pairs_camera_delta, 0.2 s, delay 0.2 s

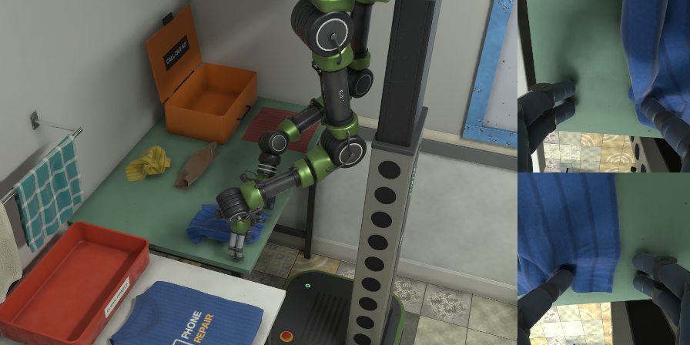R 18 126 2124, -1 80 60, 34 -56 75, 56, tips 0 -38 145, 12 35 146, -12 35 146. L -49 224 1993, -1 79 61, 34 -57 75, 62, tips 0 44 145, 12 -35 147, -12 -34 147. Base. Camera 1401, 1 -80 -60

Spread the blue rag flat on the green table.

R: position x=+2 y=+2 z=+2 rotation rx=+0.5 ry=+0.2 rz=-0.2 grip=-3 thumb thumb_x=+0 thumb_y=+3 thumb_z=+1 index index_x=+0 index_y=+0 index_z=+0 middle middle_x=+0 middle_y=+1 middle_z=+0 | L: position x=+0 y=+3 z=+2 rotation rx=-0.4 ry=+0.0 rz=+0.1 grip=-18 thumb thumb_x=+0 thumb_y=-10 thumb_z=+1 index index_x=+0 index_y=-1 index_z=+0 middle middle_x=+0 middle_y=-1 middle_z=+0 | base forward=+0 left=+0 turn_left=+0.0
